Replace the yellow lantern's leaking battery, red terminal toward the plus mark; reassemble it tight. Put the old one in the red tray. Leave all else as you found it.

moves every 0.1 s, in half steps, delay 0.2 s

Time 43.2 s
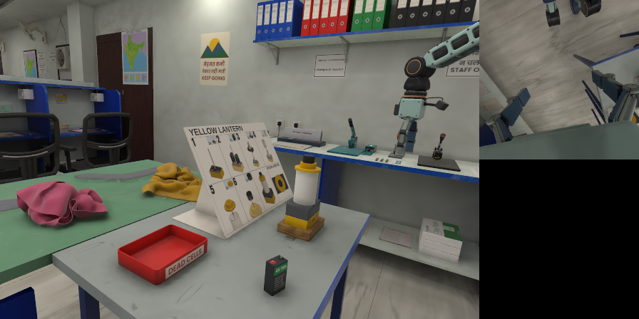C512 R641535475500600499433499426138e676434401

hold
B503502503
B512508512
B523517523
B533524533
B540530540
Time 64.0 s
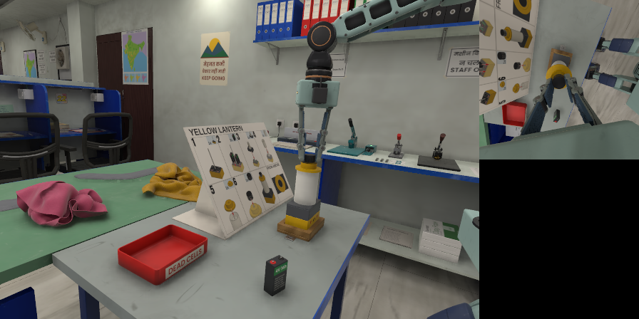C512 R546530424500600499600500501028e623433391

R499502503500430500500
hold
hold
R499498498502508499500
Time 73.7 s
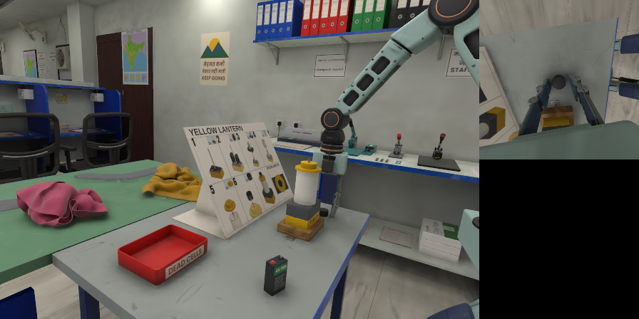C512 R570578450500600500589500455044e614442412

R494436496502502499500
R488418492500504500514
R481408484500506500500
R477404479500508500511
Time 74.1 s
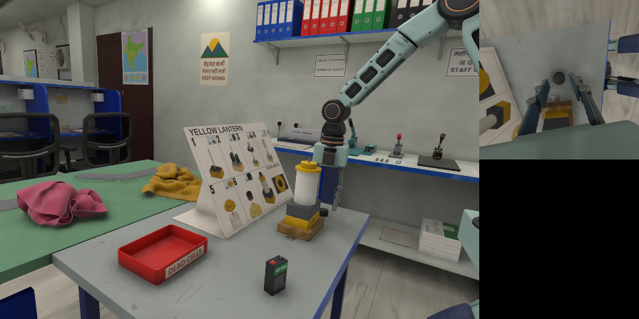C512 R569570450500600500589500455051e617439408

R473404474499508498500
R470404473497508499510
R466408468498508501500
R461412459500508500509
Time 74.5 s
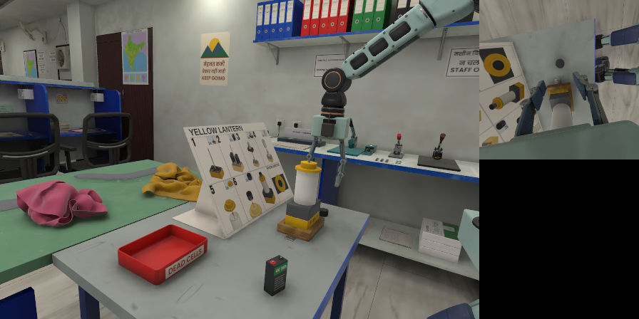C512 R564549445500600501587500450068e623434397

R455426449499508498500
R450440442497506499504
R453462443498504501500
R459482449
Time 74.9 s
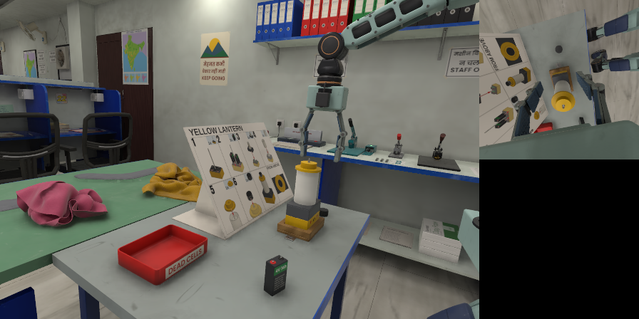C512 R556530437500600501584500445083e626432391

R471494464500502500500
R483500477
R491500488
R496500495
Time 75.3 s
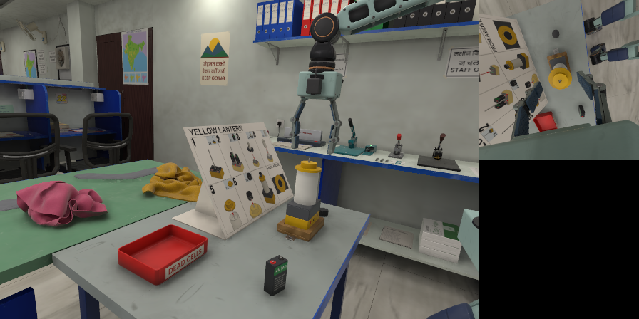C512 R548525426500600500582500443086e625432389

hold
R499500498
hold
hold
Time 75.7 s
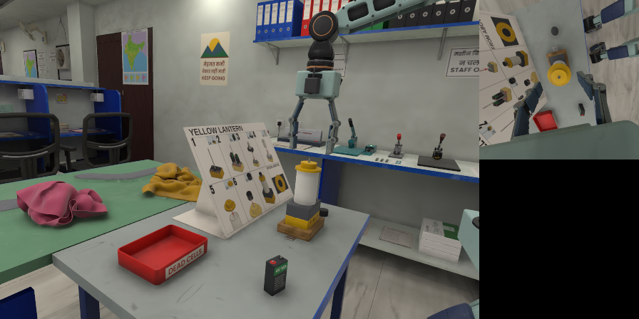C512 R546525424500600500582500443086e624432389

R500518500
R500540500
R501564502
R501580502
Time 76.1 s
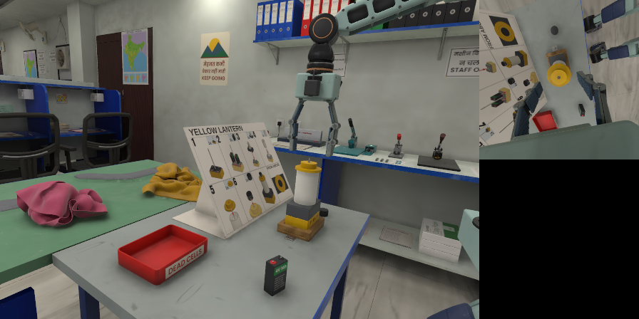C512 R546527424500600500582500443086e624433389

R498590501
R498592501
R500586500
R499578498
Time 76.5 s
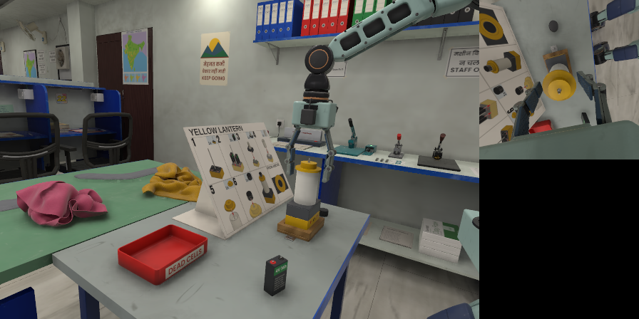C512 R546545424501600500582500443086e619435393

R499562498
R500540500
R502518499
R500506500
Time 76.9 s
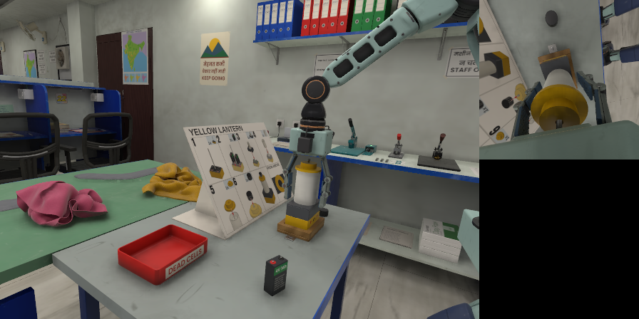C512 R546561424500600500582500443086e612438398

hold
R501500502500500500460
R500500500500500500460
R500500500500500500460
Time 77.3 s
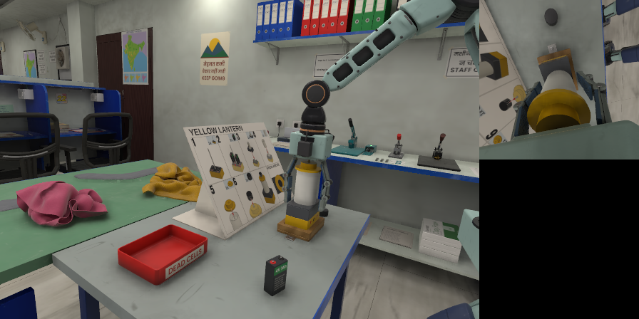C512 R546562424500600500582500443086e611439399

R500500500500500500460
R500500500500500500460
R500500500500500500490
R500500500500500500490
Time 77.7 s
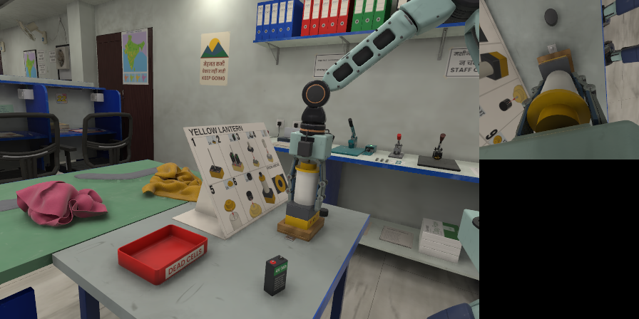C512 R546562424500600500582500443062e611439399

R500500500500500500490
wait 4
R500484500
R500464500
R500442500
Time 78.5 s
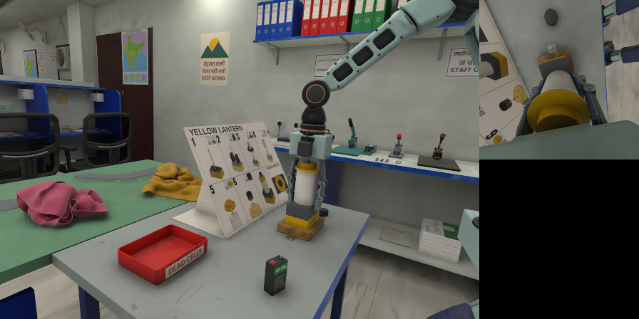C512 R546562424500600500582500443061e611439399

R500426500
R502410499
R502400499
R500398500
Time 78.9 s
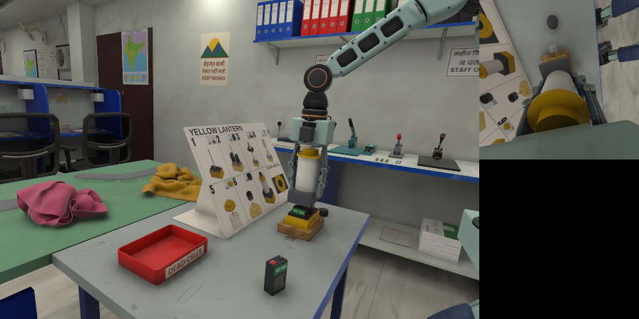C512 R546551424500600500582500443061e616436395

R500404500
R500424500
R499444498
R490464485
